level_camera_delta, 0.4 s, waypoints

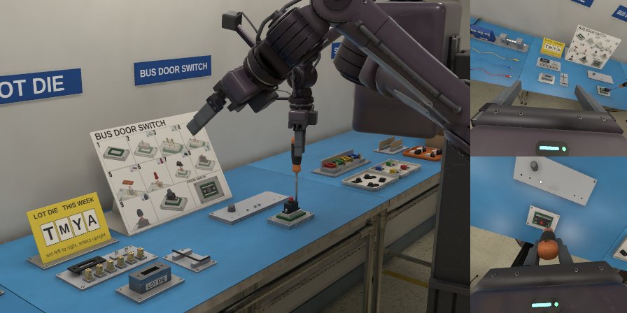R 182 405 1560, 0 100 0, 29 0 96, 31. L -29 182 940, -55 64 54, 59 -16 79, 110. Base. Camera 1510, 0 26 97, 100 0 0

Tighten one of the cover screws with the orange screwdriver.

R497501498501607500490 L501500500500500500500 B500500500
